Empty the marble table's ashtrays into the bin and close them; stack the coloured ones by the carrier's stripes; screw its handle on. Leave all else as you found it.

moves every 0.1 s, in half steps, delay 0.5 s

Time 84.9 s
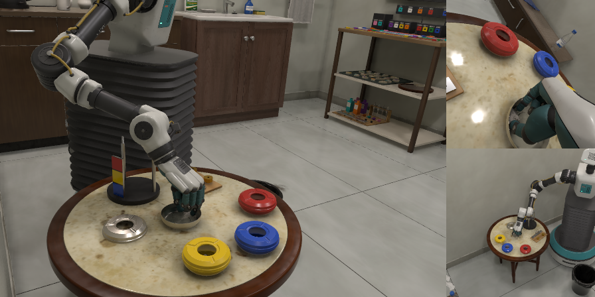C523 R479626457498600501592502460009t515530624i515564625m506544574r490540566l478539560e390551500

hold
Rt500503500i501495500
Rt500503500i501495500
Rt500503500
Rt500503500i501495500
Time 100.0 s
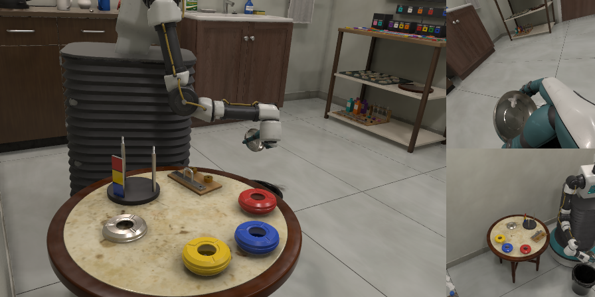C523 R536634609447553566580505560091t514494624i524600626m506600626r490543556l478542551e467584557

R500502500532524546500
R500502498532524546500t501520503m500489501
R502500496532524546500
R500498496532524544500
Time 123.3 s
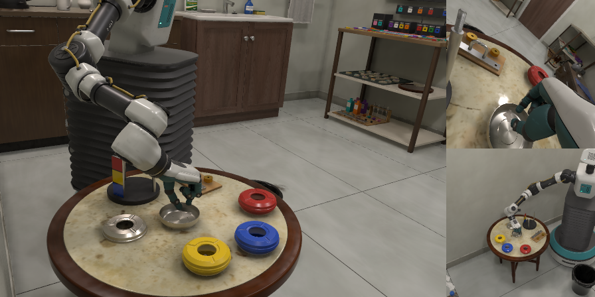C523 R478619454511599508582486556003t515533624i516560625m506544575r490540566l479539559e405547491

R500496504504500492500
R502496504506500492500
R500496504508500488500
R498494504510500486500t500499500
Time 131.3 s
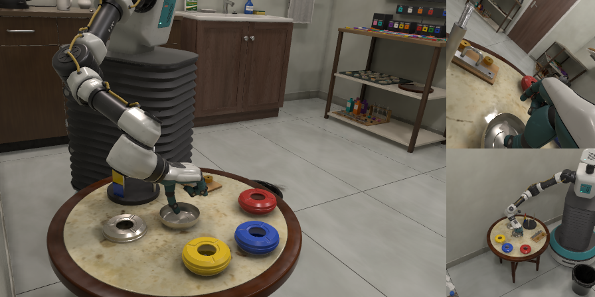C523 R482619458526595515577470557045t515505625i515588626m506544575r490540566l479539559e407549492

R506498508490488514500
R504496506492490512500
R500496506494494508500
hold
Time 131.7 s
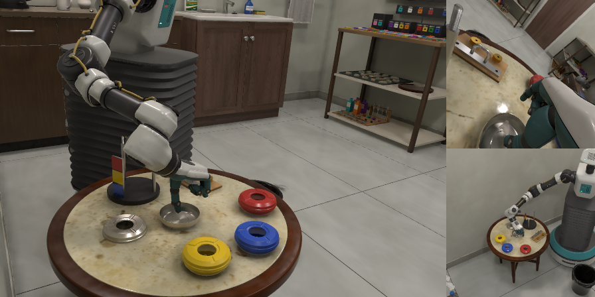C523 R482620458513599508574485566045t515505625i515588626m506544575r490540566l479539559e410551493

hold
hold
R500512504
R500526506
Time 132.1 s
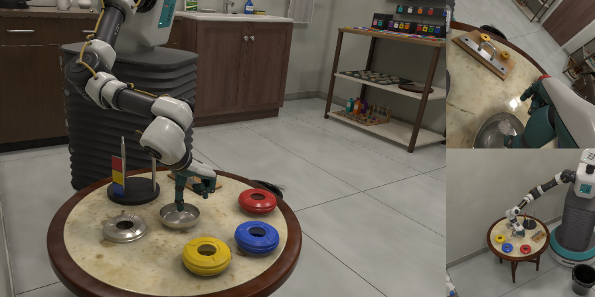C523 R483620459503600502569496572045t515505625i515588626m506544575r490540566l479539559e415554494

R498528506
R498518502500500500500
R500508504
R502500506
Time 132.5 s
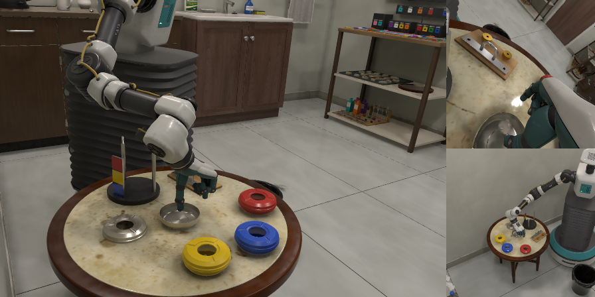C523 R483620459500600500568499574045t515505625i515588626m506544575r490540566l479539559e415554495

R502496508
R502496506t500501500
R502496504t500502500
R502496504
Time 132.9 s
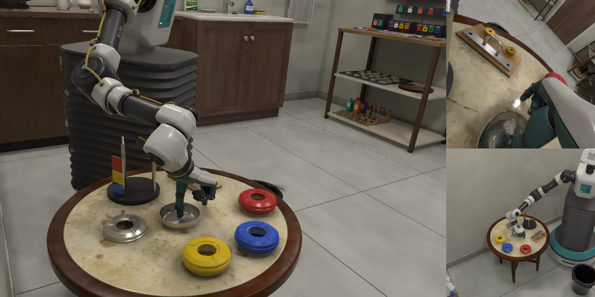C523 R483625460501600501568499574045t515505625i515588626m506544575r490540566l479539559e418557496

hold
R500494504
R500492504
hold
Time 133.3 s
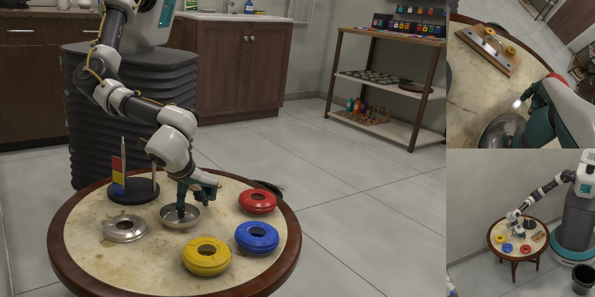C523 R484626460500600501568499574046t515505625i515588626m506544575r490540566l479539559e418557497

R500490502
Rt500499500
hold
R498494504
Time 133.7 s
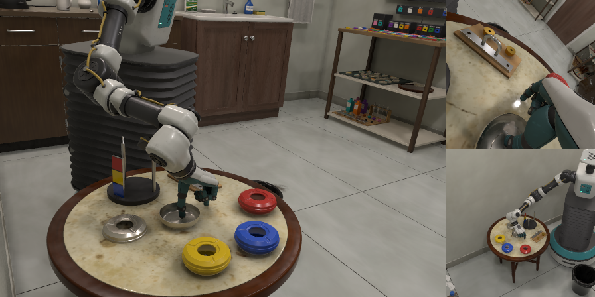C523 R484626461500600501568499574045t515506625i515588626m506544575r490540566l479539559e418558497

hold
R498496502
hold
R498498500
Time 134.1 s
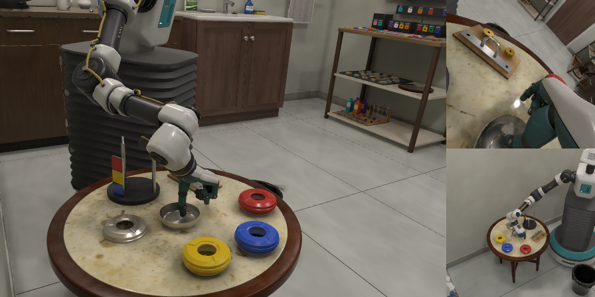C523 R484625461501600501568499574044t515506625i515588626m506544575r490540566l479539559e417557497

R496498498
R494500496
R494500496
R496500498
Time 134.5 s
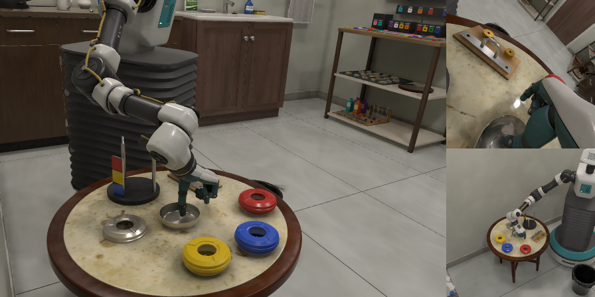C523 R484625461501600501568499574045t515506625i515588626m506544575r490540566l479539559e417557497

R498500502
R500498504
R502498506
R502498506t500501500
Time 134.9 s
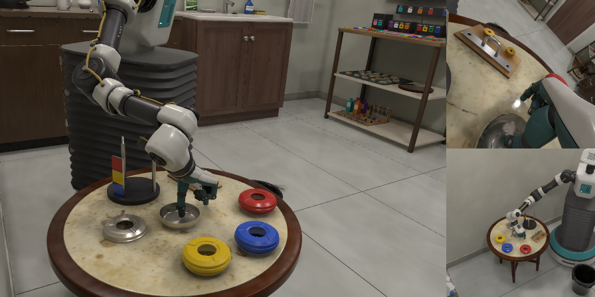C523 R484625460500600501568499574045t515506625i515588626m506544575r490540566l479539559e417557497

R502498506
R502498506
Rt500503500
hold
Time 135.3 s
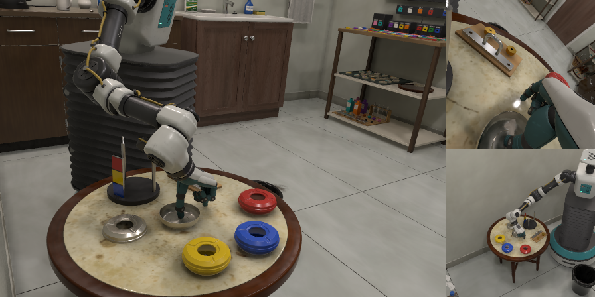C523 R483626460500600501568499574046t515505624i515588626m506544575r490540566l479539559e418557497

R500496504
Rt500504500
hold
hold
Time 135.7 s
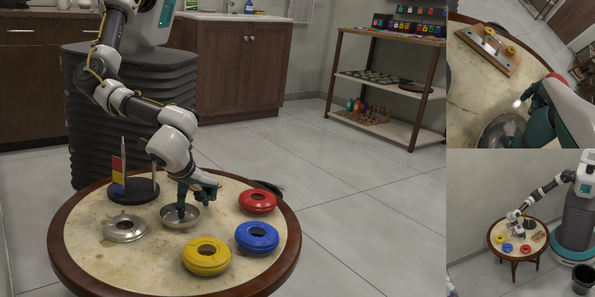C523 R484626461500600500568500574047t515504624i515588626m506544575r490540566l479539559e418558497

R500498504
Rt499502500
R500496506
R502496506
R502494506t500501500
R502492506
R500490506t501499500
hold
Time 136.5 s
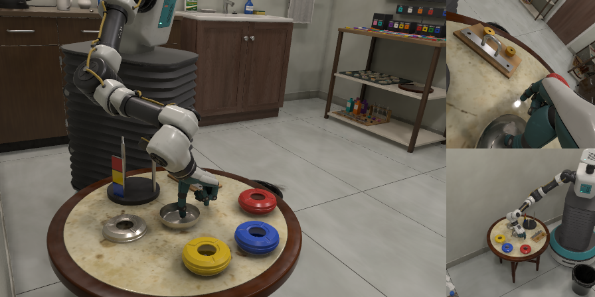C523 R484626461500600500568500574044t515506624i515588626m506544575r490540566l479539559e418558497

hold
R498494502t500499500
hold
hold
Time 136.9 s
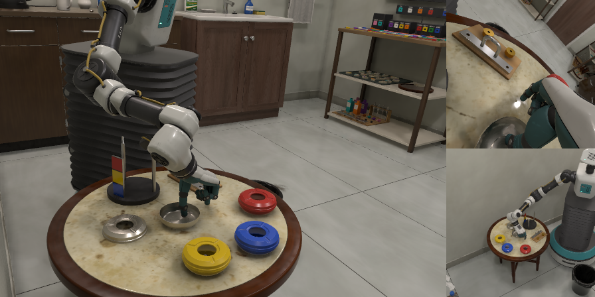C523 R485626462500600501568499574043t514507624i515588626m506544575r490540566l479539559e417558497

hold
R500484502
R500472502
R498468502
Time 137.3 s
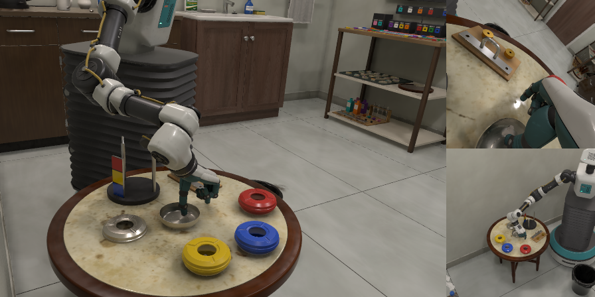C523 R485625462501600501568499574044t515507624i515588626m506544575r490540566l479539559e417558497

R498472504
R498482502
R500490502
hold
hold
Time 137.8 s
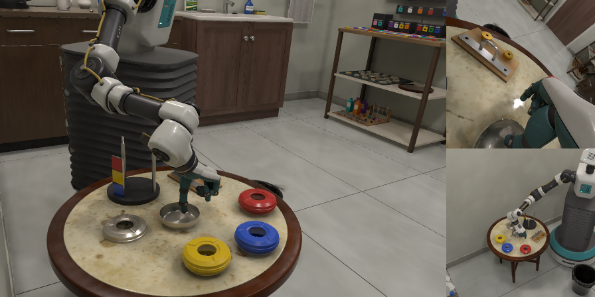C523 R485623462500600501568499574044t515506624i515588626m506544575r490540566l479539559e416557496

R498496502
hold
hold
R498496500
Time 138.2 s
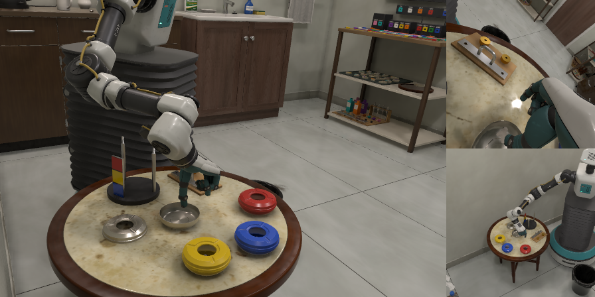C523 R485619462500600501568499574044t515506624i515588626m506544575r490540566l479539559e414555495

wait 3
Rt500499500i500501500
Rt500495500i500505500
R498496502t500489501i500512500
Rt500485499i500515498
Rt500486498i500512498
Rt500492498
hold
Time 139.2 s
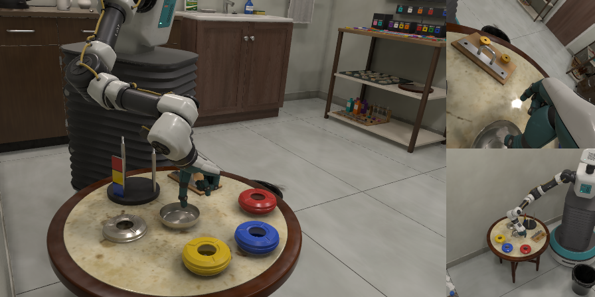C523 R485619462501600501568499574045t515506624i515588626m506544575r490540566l479539559e414555495

hold
hold
R496496500502500498500t500505501i500498501
R494498496502500496500t500516501i500488501
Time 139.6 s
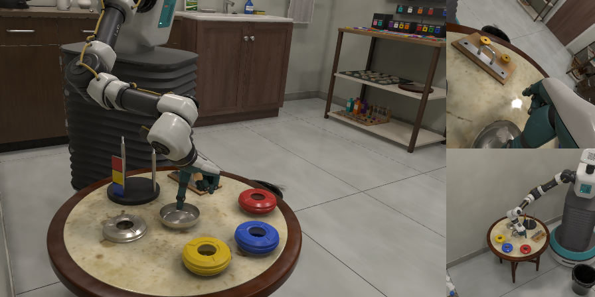C523 R485619462501600501568499574068t515490624i515602625m506544575r490540566l479539559e414555495

R494498494504500496500t500515500
R494498494504500496500t500513496i500487497
R494498494504500496500t500510490i500488488
R494498494502500496500t501512484i501487483
R494498494504500496500t501510486i501489486
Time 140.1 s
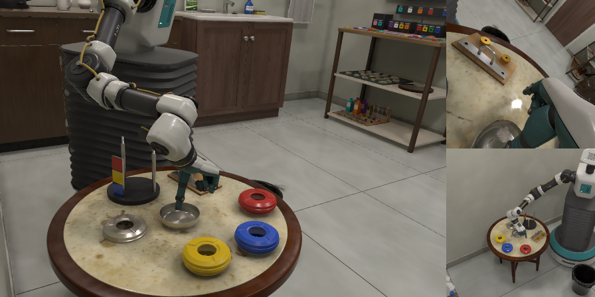C523 R484619462501600502568498574068t515490624i515604624m506544575r490540566l479539559e414555495

R492498494504500496500t499502498i500500501m500500499r500500499
R494498494t499506498i500496500m500500497r500500498l500500498
R494498496502500498500t499500500i500500499m500500499r499500500l501500500
R494498496504500496500t500506497i501493494m500500499r500500499l500500499
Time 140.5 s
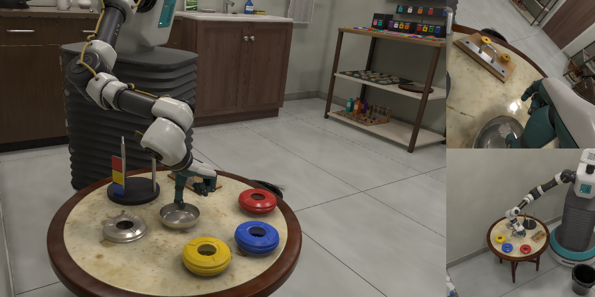C523 R483620460504600504567494574043t515507621i515586622m506544575r490540566l479539559e415554494

R494498496504500496500t501508497i502491495m500500497r500500497l501500498
Rt501511496i502488494
Rt501497498i500504500m500500502r500500502l500500502
Ri499508502r500500502l500500502
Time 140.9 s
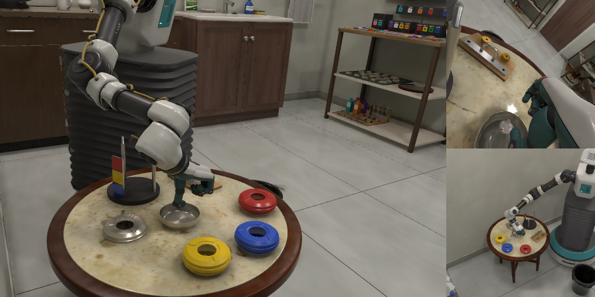C523 R482620458506600507567491573028t515517610i516577612m506544573r490540565l478539559e416553494

Rt500492501r500500502
Rr500500501l500500501
hold
hold
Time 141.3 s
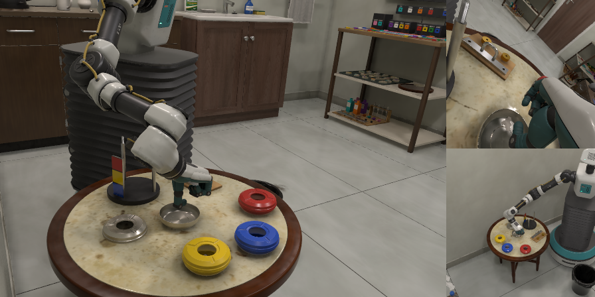C523 R482621458508599509567488573016t516525607i517568606m506544570r490540563l479539557e417553493

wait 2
R498510502502500498500
R498526502504500496500
R498532504506500494500
R498528502504500496500
R498520504502500498500
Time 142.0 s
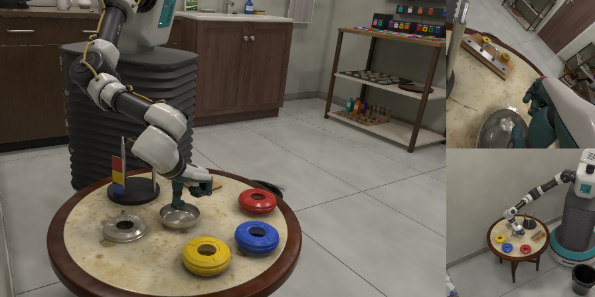C523 R482621458508599509567488573027t516518607i516576607m506544574r490540566l478539560e417553493

R498510504
R498502506
R500498506
R502496508
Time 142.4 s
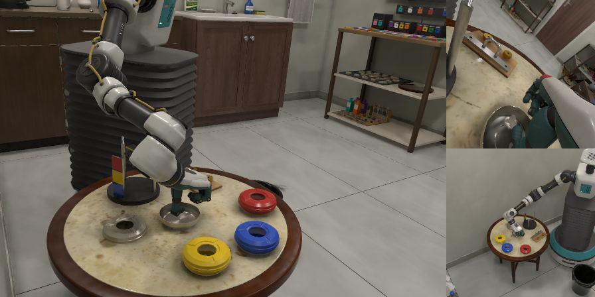C523 R482626458511599512567484573027t516518607i516576607m506544574r490540566l478539560e422555494

R504496508
R504496508
R504496508
R504496508
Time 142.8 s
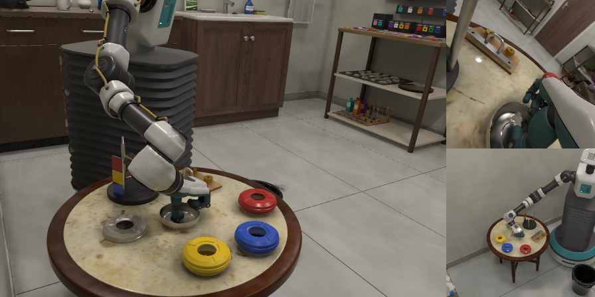C523 R482629458512598513567483573027t516518607i516576607m506544574r490540566l478539560e425555495

R502496508
hold
hold
hold
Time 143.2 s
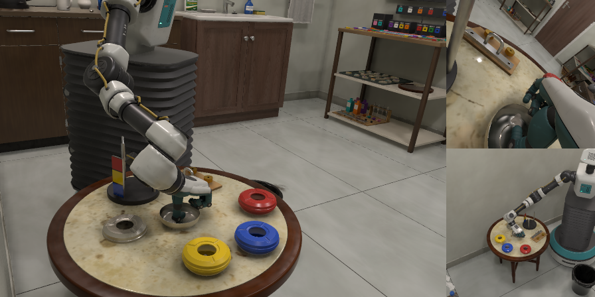C523 R482629459511599513567483573027t516518607i516576607m506544574r490540566l478539560e425556495

R500496502
R502498502
R506498504
R506498504
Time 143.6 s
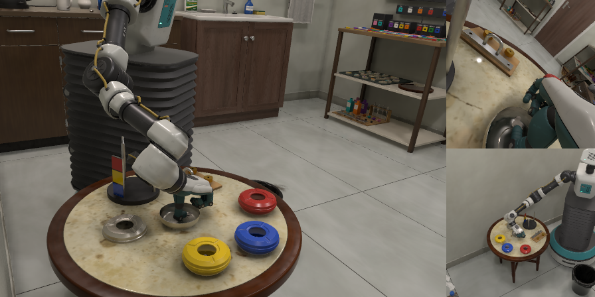C523 R483629460512599513567483573027t516518607i516576607m506544574r490540566l478539560e424556496

R506498504
R506498504
R506498504
R506498504
hold
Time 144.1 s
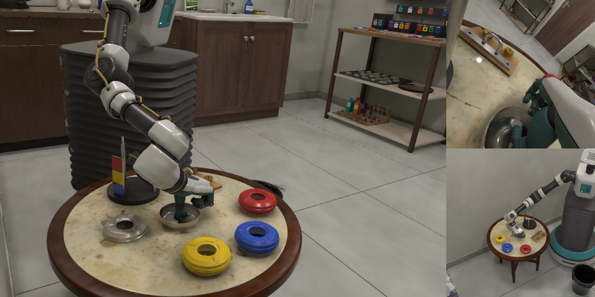C523 R484629460511599513567483573027t517518607i516576607m506544574r490540566l478539560e425556496

hold
hold
R494486502
R490474498
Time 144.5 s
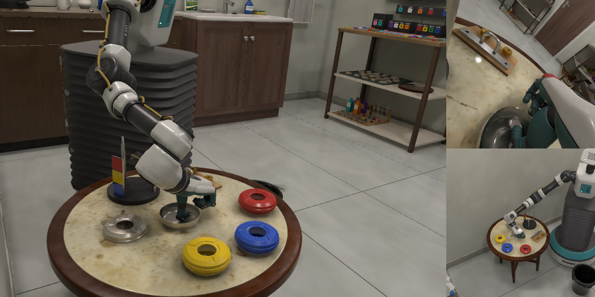C523 R485629459511599512567483573027t517518607i516576607m506544574r490540566l478539560e427556496

R488464494
R488464492
R492474496
hold
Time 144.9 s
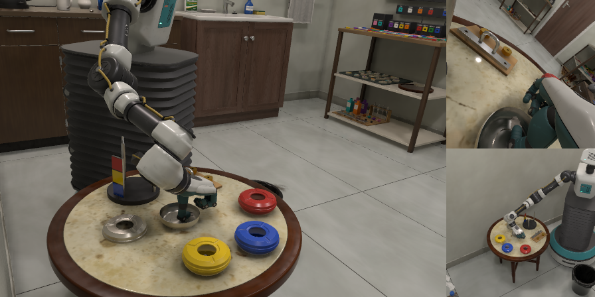C523 R485629460511599513567483573027t516518607i516576607m506544574r490540566l478539560e427556496

hold
hold
hold
hold
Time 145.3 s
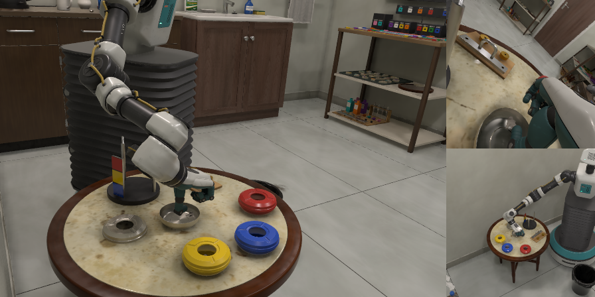C523 R483623458512599513567483573027t516518607i516576607m506544574r490540566l478539560e423555494

hold
R500496504
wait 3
R496490500498510502500
R494486496494520506500
R494484494494526508500
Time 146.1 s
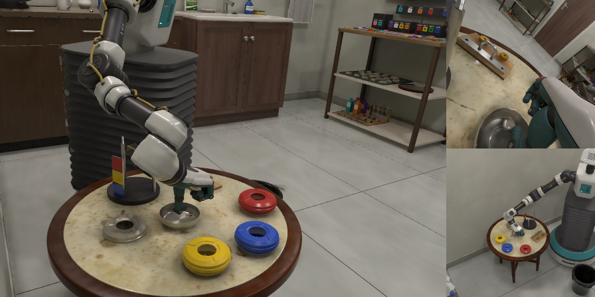C523 R483623458512598513567483573027t516518607i516576607m506544574r490540566l478539560e422554494

R494484494494528508500
R496482492492528508500
R496482494492528508500
R496484496494526506500
R496486496496520504500
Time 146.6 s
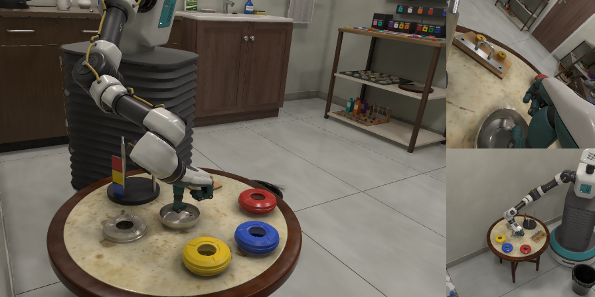C523 R483622457510599510572485568027t516518607i516576607m506544574r490540566l478539560e417553494

R498490498498512502500
hold
hold
hold
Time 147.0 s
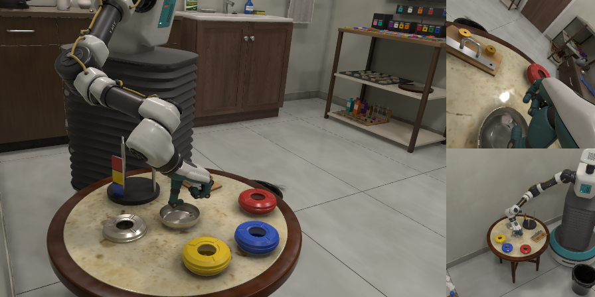C523 R482620455505600504585493553027t516518607i516576607m506544574r490540566l478539560e407550493

hold
hold
R498496500
hold
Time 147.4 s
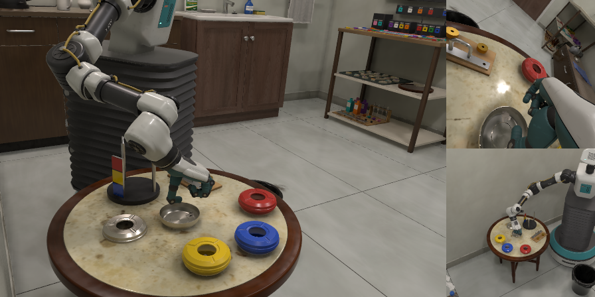C523 R482618454504600502589496544027t516518607i516576607m506544574r490540566l478539560e404548492

hold
R498496502
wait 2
Rt500500501i499501502
Rt501496508i498507510
Rt502486515i498518516
Rt499476516i500523514
Rt499475509i501518507
Rt498484502
Ri500505499
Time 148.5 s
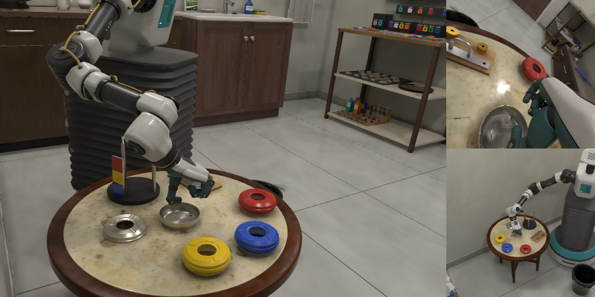C523 R481618454504600502589496545027t516518607i516576608m506544574r490540566l478539560e404547492

Rt499497499i500503499
hold
R498496502498506502500t499511501i500488501
R500496502498516502500t500511501i500489501
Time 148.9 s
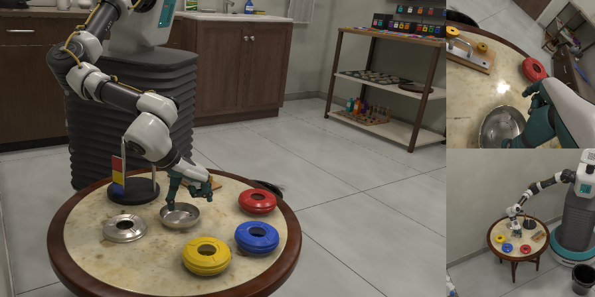C523 R481618454504600502589496545062t516495625i515601625m506544574r490540566l478539560e404547492

R500494504500524500500t500514501i500487501
R498494504500528500500t500511500i500488500
R498496502500528500500t500512500i500487500
R498496502500528502500t500512500i500488500
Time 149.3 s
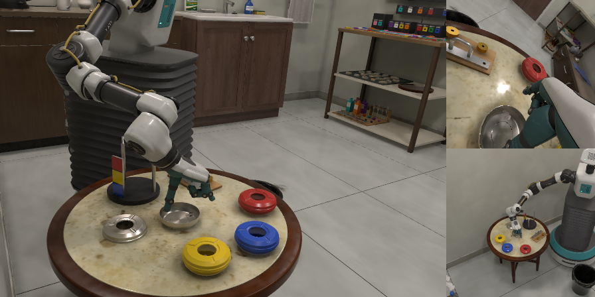C523 R481618454504600502589496545071t515489623i515605624m506544574r490540566l478539560e404547492

R498498502500530502500t500511500i500488500
R500496502500530500500t500510500i500488500
R500496502500528500500t500509500i500488500
R500496504500528500500t500509500i500488500
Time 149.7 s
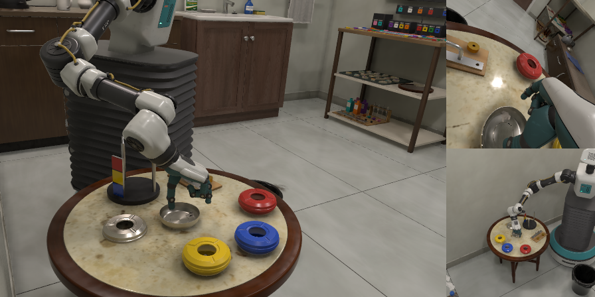C523 R481618454503600501595497531049t515503625i515590625m506544574r490540566l478539560e399545492

R500496504500530502500t500510500i500495500
R498496502500530502500t500511500i500494500
R498496502500530500500t500502499i500496499
R500496504500528500500t501508498i502487497m500500498r500501498l501500498
